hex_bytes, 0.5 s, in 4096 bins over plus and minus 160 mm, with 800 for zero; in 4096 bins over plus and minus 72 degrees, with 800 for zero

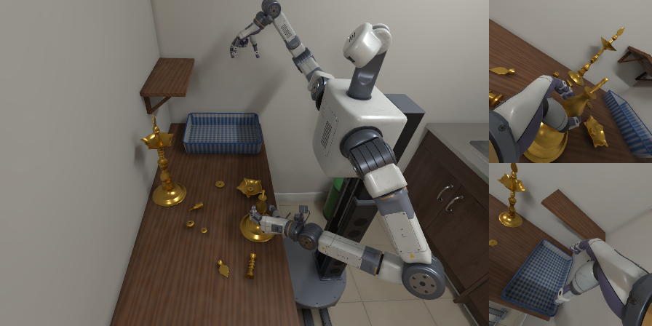R 18 400 1259, 0 100 0, -100 0 -5, 96, tips 15 -12 123, 24 105 124, 6 106 125, -10 40 66, -21 39 60. L 96 790 668, -30 25 92, 95 0 31, 42, tips 14 -17 124, 23 -73 125, 6 -74 126, -10 -43 56, -22 -42 51. Base. Camera 1721, 2 64 76, 100 -4 0

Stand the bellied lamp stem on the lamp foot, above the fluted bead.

80080080080080080000080080080080080080080080080080080080080080080078C7F780F8007F6800B81800800800800800800800800800800800800800800800800800800
